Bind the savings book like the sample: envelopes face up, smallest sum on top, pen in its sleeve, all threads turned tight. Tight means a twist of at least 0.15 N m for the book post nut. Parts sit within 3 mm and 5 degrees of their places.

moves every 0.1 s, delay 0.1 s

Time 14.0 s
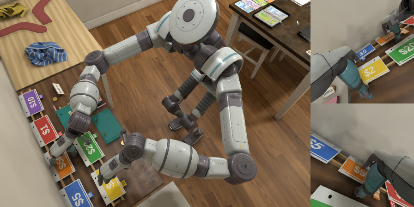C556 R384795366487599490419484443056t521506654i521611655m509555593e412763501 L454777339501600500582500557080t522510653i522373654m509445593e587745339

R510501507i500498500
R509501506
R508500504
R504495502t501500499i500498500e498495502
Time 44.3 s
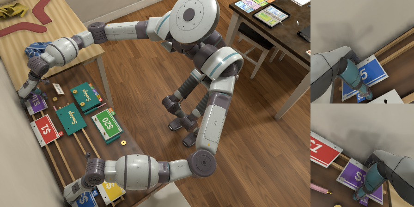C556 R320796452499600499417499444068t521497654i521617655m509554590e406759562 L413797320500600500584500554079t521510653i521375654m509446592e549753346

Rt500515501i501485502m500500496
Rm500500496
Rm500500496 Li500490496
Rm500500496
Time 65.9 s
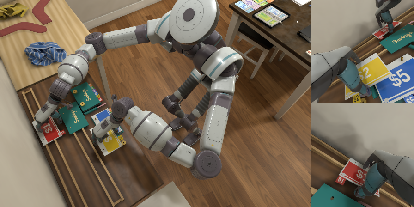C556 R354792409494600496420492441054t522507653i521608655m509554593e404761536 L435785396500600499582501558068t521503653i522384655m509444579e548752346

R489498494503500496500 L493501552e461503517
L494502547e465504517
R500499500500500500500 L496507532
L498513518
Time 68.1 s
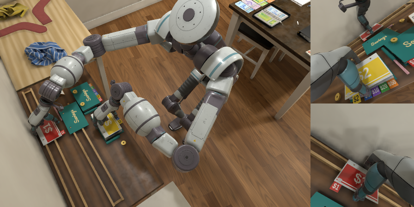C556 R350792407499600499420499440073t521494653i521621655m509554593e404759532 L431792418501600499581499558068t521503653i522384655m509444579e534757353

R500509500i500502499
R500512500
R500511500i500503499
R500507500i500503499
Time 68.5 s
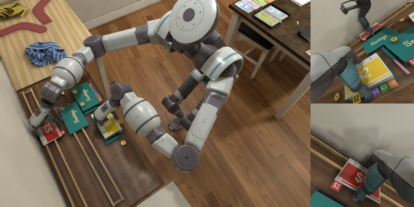C556 R350796407499600499420499440073t521494653i521621655m509554593e405761532 L431793418501600499581499558068t521503653i522384655m509444579e534757353

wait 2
Ri500503499
hold
Rt500503500i500497500 L500501500t501492501i500507501
Rt500505500i500494500 L500502500t499500500i500501500
L500503500t500501500i500499500
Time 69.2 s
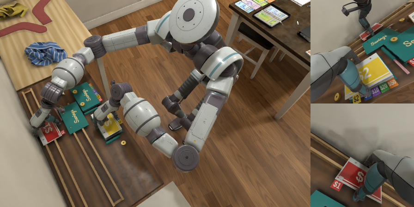C556 R350796407499600499420499440071t521495653i521620654m509554593e405762532 L432793418501600499581499558069t522503653i522384655m509444579e534757353

Rt499500500i500499500
Rt500506501i500494501m500500499 L500501500t500501500i500499500
Rt500513502i500488502m500499496
Rt501517502i501484502 L499501500t500504500i500495500m500500501
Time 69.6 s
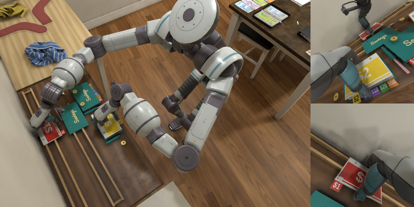C556 R350796407499600499420499440068t521497653i521617654m509554592e405761532 L431794418501600499581499558072t521506653i522382655m509444579e534758354

R500501500m500500496 Lt500507499i500491499m500501506
Ri501484501m500500496 Lt500507499i500491498m500502509
Rm500500496 Lm500502509
Rm500500496 L500494500i500498499m500500507
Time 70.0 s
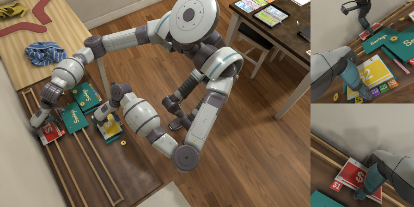C556 R350796407499600499420499440067t522498654i521616655m509554587e405762532 L431794418501600499581499558083t521513652i521374654m509446586e534758354

L500484500m500499505e498489498
R500495500t500516501m500500496e498494500 L503475495500503500500e504484494
R500485501 L508473488500507500500e515483489
R507475501m500501497 L513478479500510501500e529487484
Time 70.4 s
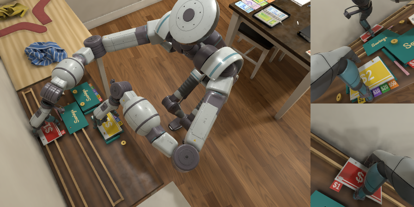C556 R350794408499600499420499440067t521498653i521616655m509554582e404760533 L432786416501600499584499555083t521514652i521376654m509446592e536753352

R519470503 L517488473500513500500
R535475504 L518496469500515500500
R548486506501501500500m500501498 L518499469500516500500m500500501
R559497506 L518499469500516500500
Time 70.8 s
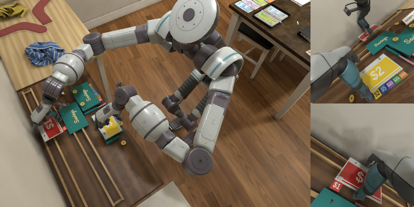C556 R359785409499600499420498440067t521498653i521616655m509555580e404758536 L439783406501600499592500540083t521514652i521376654m509446592e553751345

R562501506e501505512 L518499469501516500500e547496487
R563501506500501499500e501504509 L518499469501515500500e546495489
R563500506e501504505 L518499469501515500500e544495491
R563501506e501505501 L518499469500515500500
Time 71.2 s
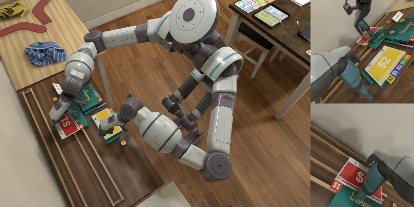C556 R384785412498600499419498441068t521498653i521616655m509556578e404760541 L446782394500600499598500519083t521514652i521376654m509446593e571749341

R562501506e501505497 L518498469500516500500
R562501505501501499500e501505493 L519498470501516500500
R563500505e501505489 L518499469501515499500
R562501505e502507485 L518500469500515499500
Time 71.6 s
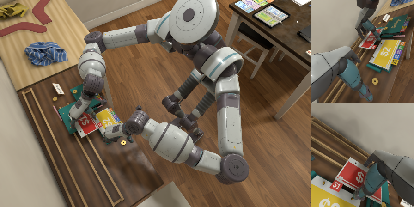C556 R408785415498600499419498442068t521498653i521616655m509556578e405762539 L454781382500600499600500496083t521514652i522376654m509446593e586748339

R558501505e502506483 L518499469500516500500
R546505504501501499500e502507485 L518499469500516500500
R530511503e503508489 L518499469501515500500
R516514501e502508495 L518499470500515499500
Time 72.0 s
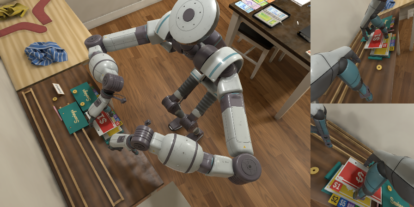C556 R430787417499600499418498443068t521498653i521616655m509556578e406765534 L463781369500600499596500472083t521514652i521376654m509446593e596747340

R505509500 L517499470500516499500
R501503500 L516500472500515499500
L514500475500512500500
L510499483500508500500
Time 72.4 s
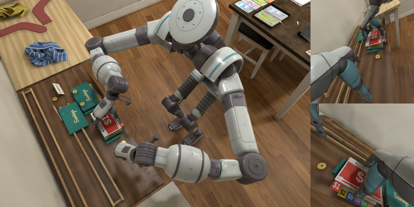C556 R431789418499600499418499443068t521498653i521616655m509556578e406766534 L469781359500600499589500455083t521514652i521376654m509446593e601747340

L505499492500504499500
hold
hold
hold
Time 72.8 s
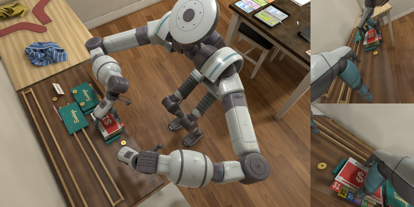C556 R431789418499600499418499443068t521498653i521616655m509556578e406766534 L471780356500600500587499450083t521514652i521376654m509446593e601747340

hold
hold
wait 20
R500503500501500501500
R500506500
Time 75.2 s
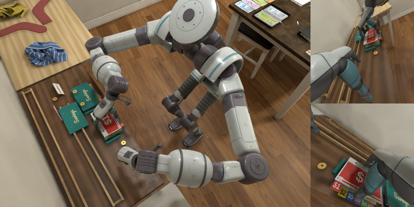C556 R431789418499600499418499443068t521498653i521616655m509556578e406766534 L471780356501600499587499450083t521514652i521376654m509446593e601747340

R500506500501499501500
R500505500
R500504500
R500504500
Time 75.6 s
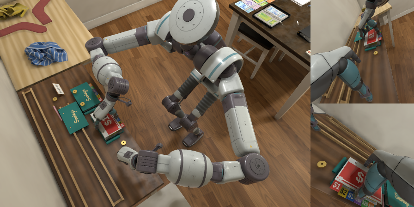C556 R431791418498600501419499442068t521498653i521616655m509556578e406767534 L471780356501600499587499450083t521514652i521376654m509446593e601747340

R500504500
R500504500
R500503500
hold
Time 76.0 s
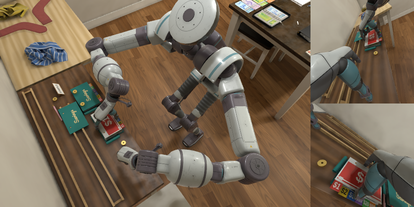C556 R431793418498600501419499442068t521498653i521616655m509556578e406768534 L471780356501600499587499450083t521514652i521376654m509446593e601747340

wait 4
R500501500t501515502i501486502
Rt500507501i500494501
R499502500t500499500i500499500
Ri500500499
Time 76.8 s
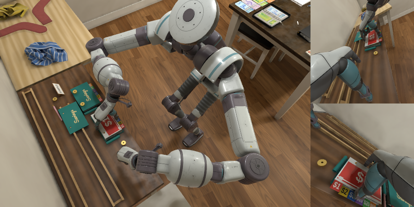C556 R431794418498600501419499442068t521497653i521617655m509556578e407768534 L471780356501600499587499450083t521514652i521376654m509446593e601747340

Rt500499500i500501500
hold
R500501499t500499500i500502501
Rt500495500i500506500m500499502
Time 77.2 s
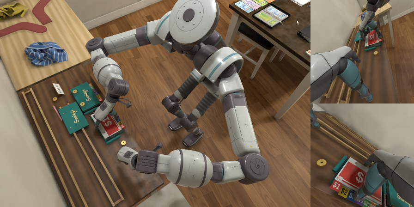C556 R431794418498600501419499442071t521495653i521619654m509556578e407768534 L471780356501600499587499450083t521514652i521376654m509446593e601747340

Rt500491499i500508499m500499507
R500499500t500490497i500508498m500499510
R500490501t501491497m500499509
R498481501t500495498m500500507
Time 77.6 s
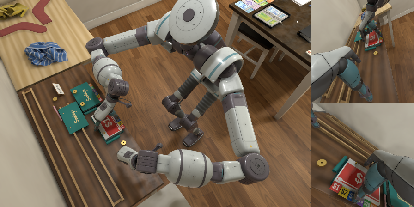C556 R431794417498600501419499442085t521486652i521628653m509554587e406768534 L471781356501600499587499450083t521514652i521376654m509446593e601747340

R489474501t500501501
R476476502499501501500m500501503e496484507
R460484503e496485517
R450493503499501502500e497490522
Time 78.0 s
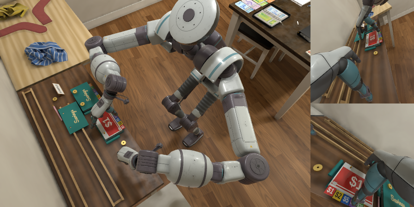C556 R425784418497600500418498443086t521485651i521629653m509554592e405762537 L471780356501600499587499451083t521514652i521376654m509446593e601747340

R445500503498500502500e499495523
R445501503e500497522
R445500504498500502500e500497520
R445500503498501502500e500497516
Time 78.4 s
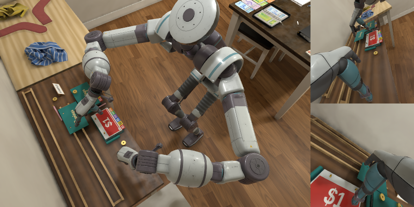C556 R403783418496600498418496443086t521486652i521629653m509555593e404760545 L471780356501600499587499450083t521514652i521376654m509446593e601747340

R445500503497501502500e500497514
R445500503497501502500e500497511
R449502503e500498508
R455504503499500502500
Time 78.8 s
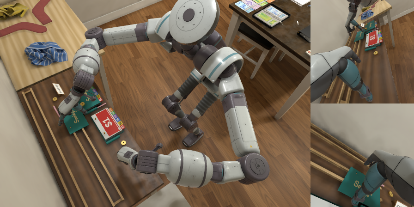C556 R381783419494600496418492444086t521486652i521629653m509555593e404759549 L471781356501600499587499451083t521514652i521376654m509446593e601747340

R467507502499500502500
R479510501
R490508500
hold
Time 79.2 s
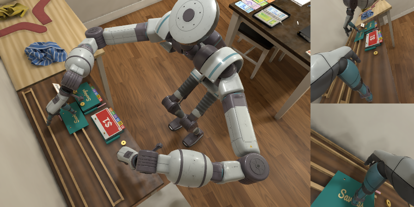C556 R369786420492600495418491444086t521486652i521630653m509555593e404760550 L471780356501600499587499451083t521514652i521376654m509446593e601747340

hold
hold
hold
hold
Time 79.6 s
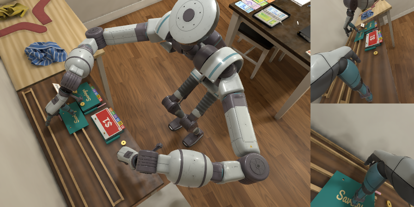C556 R368787419492600495418490444086t521486652i521629653m509555593e404760550 L471780356501600499587499450083t521514652i521376654m509446593e601747340

Ri501500500m500500501
Ri503500500m499501514
Ri506500500m498514539
Ri507501500m497550555
Ri506501501m498565545
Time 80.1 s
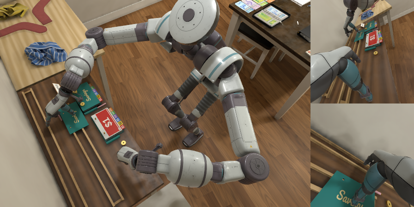C556 R369787419492600495418490444094t521486652i527629653m507570635e404760550 L471780356501600499587499450083t521514652i521376654m509446593e601747340

Rm499552520
Rm500527502
Rm500515499
hold
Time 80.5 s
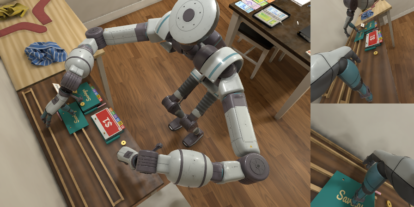C556 R369787419492600495418490444119t521486652i530630653m506625654e404760550 L471780356501600499587499450083t521514652i521376654m509446593e601747340

hold
R499507499499500500500
R498514499
R498516500
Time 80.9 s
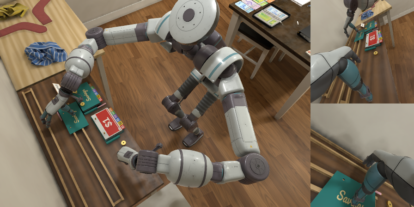C556 R368789419492600494418490444119t521486652i530630653m506630654e405761550 L471780356501600499587499451083t521514652i521376654m509446593e601747340

R499511500
R497506498
R493503495
R489502493500501500500
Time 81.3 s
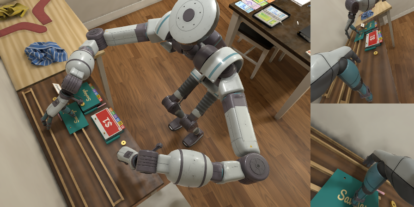C556 R367792418492600494418490444119t521484651i530630653m506630654e405763549 L471780356501600499587499451083t521514652i521376654m509446593e601747340

R487501492t500502501e499497491
R487501492t500503501e499497492
R490500494t500504501
R495495496t501504501
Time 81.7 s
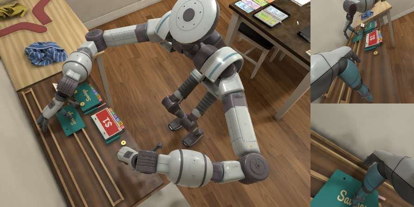C556 R362792415493600495417491445119t521484651i530630653m506630654e405762546 L471780356501600499587499451083t521514652i521376654m509446593e601747340

R499488499
R506488504501500498500t500501501
R514492510503500495500t500499500
R523499515503500494500t500498500
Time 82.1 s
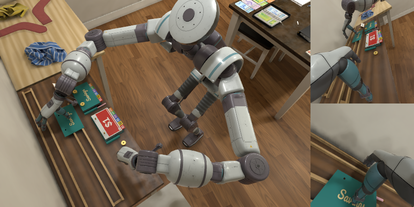C556 R365788417496600496417494444119t522487652i530630653m506630654e404760546 L471780356501600499587499450083t521514652i521376654m509446593e601747340

R528505518503500496500e501499516
R526508516
R519506512 L500500500
R511504506
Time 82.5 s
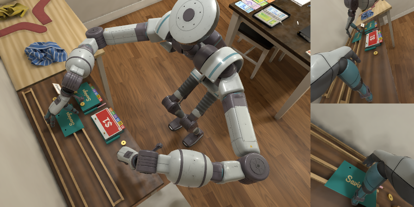C556 R374790423498600499417498444119t522486652i530630653m506630654e405761552 L471780356501600499587499450083t521514652i521376654m509446593e601747340

hold
hold
R499500500500500499500
hold
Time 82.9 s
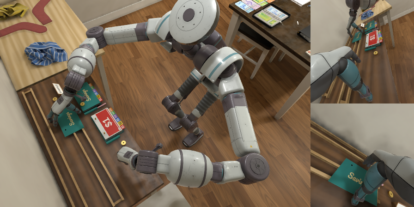C556 R375791424499600499417499444119t522486652i530630653m506630654e405761552 L471781356501600499587499451083t521514652i521376654m509446593e601747340

hold
hold
R500506500
R500511499
R501515499
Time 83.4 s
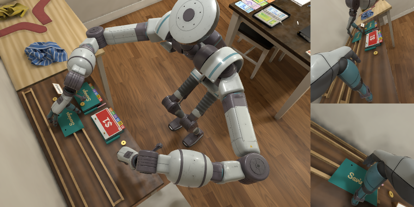C556 R375792424499600499417499444119t522486652i530630653m506630654e405762552 L471780356501600499587499450083t521514652i521376654m509446593e601747340

R500513499
R500508500
hold
hold
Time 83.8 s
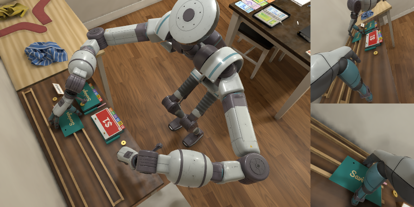C556 R375796424500600499417499444119t522486652i530630653m506630654e406764553 L471781356501600499587499450083t521514652i521376654m509446593e601747340

hold
R500500500501500500500t500506501i500495501m500498500
Rt500510501i500491501m500495500
Rt500511501i500489501m500491500
Rm500490500
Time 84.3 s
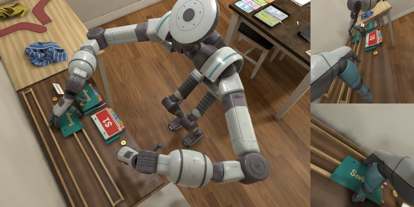C556 R375796424500600500417499444110t522493653i530623654m506625654e406763552 L471781356501600499587499451083t521514652i521376654m509446593e601747340

R500500500t500500501i500501500m500489500
Rt500507501i499497501m500501500
Rt500515502i499493501m500501500
Rt500522502i499489501m500499500
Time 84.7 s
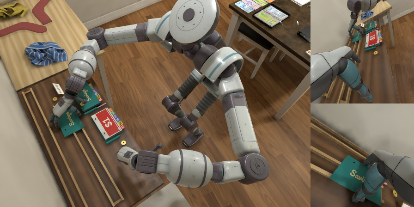C556 R375796424499600500417499444108t522494653i530622654m505623654e406763552 L471781356501600499587499450083t521514652i521376654m509446593e601747340

Ri500487502m500494501
Ri500486502
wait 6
R500498500
R501490500
R503481500e497490499
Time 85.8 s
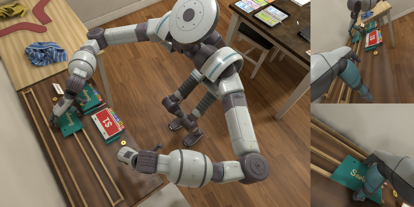C556 R375796424500600500417499444106t521496653i530622654m505623655e405763552 L471781356501600499587499450083t521514652i521376654m509446593e601747340

R512472500e496486498
R525471499
R541480496500499500500
R553492494m500500499
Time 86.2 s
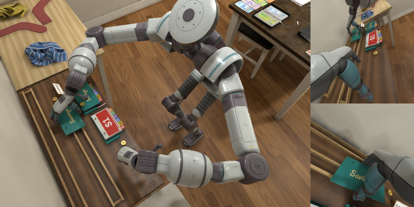C556 R382786424499600499417499444103t521496653i530622654m505618655e404759551 L471780356501600499587499450083t521514652i521376654m509446593e601747340

R559500493t502517502m500499500
R560501492501499500500e500504484
R560501492e499503482
R559500492e499502478
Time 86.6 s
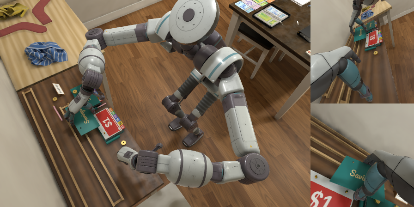C556 R405785421499600499418498443102t521497653i530622654m506617655e404761545 L471780356501600499587499450083t521514652i521376654m509446593e601747340

R557501493501499499500
R550501493
R535508495500499499500
R520513497
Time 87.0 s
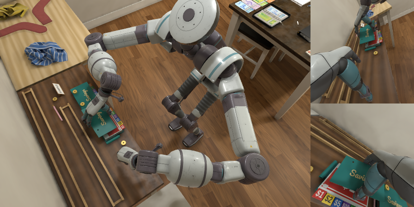C556 R427786419499600499418499443102t521497653i530622654m506617655e405764536 L471781356501600499587499450083t521514652i521376654m509446593e601747340

R507512500
hold
hold
hold
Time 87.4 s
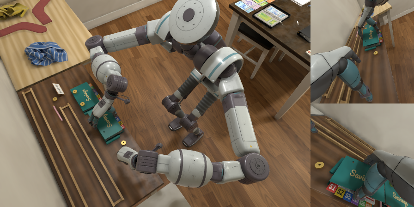C556 R430789419499600499418499442102t521497653i530622654m506617655e406766536 L471781356501600499587499450083t521514652i521376654m509446593e601747340

hold
R499503502497503490500
R499506503494506483500
R498506504495505485500
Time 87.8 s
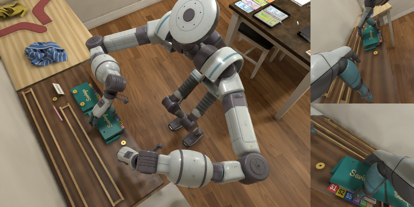C556 R430790419511599496417506445102t521497653i530622654m506617655e407769539 L471781355501600499587499451083t521514652i521376654m509446593e601747340

R499505502
R500504500
R501506500
R501506500t503516502i498486502
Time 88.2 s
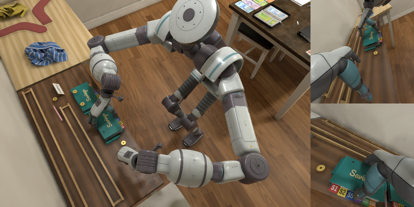C556 R430791420515599493416509447102t521497653i530622654m506617655e407770542 L471780356501600499587499451083t521514652i521376654m509446593e601747340

R500507500
R500508500e500500502
R500507500
hold
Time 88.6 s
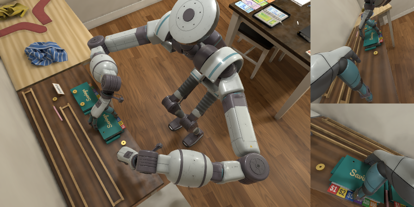C556 R430793420516599493416510446103t523496653i529622654m506617655e407770542 L471781356501600499587499450083t521514652i521376654m509446593e601747340

hold
R500503500
Rt500516502i500487503
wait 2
R500499500
R500495500
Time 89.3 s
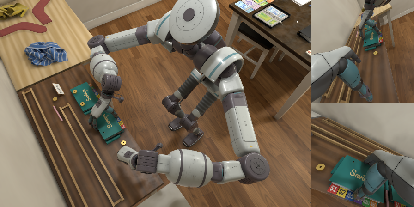C556 R430793420516599493416509447103t522496654i530623654m506618655e407770542 L471780356501600499587499450083t521514652i521376654m509446593e601747340

R500492500
R500491500t500516501i500485502
R500493500
hold
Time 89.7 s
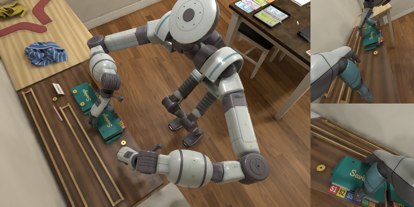C556 R430790420516598494416510446103t521496653i530622654m506617655e407769541 L471781356501600499587499450083t521514652i521376654m509446593e601747340

hold
hold
hold
hold
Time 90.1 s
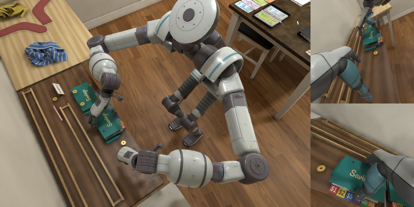C556 R430790420516598494416510447103t521496653i530621654m506617655e407769541 L471781356501600499587499450083t521514652i521376654m509446593e601747340

R500503499500501500500
R499506499499502500500
R499507499t502517502
R499505500
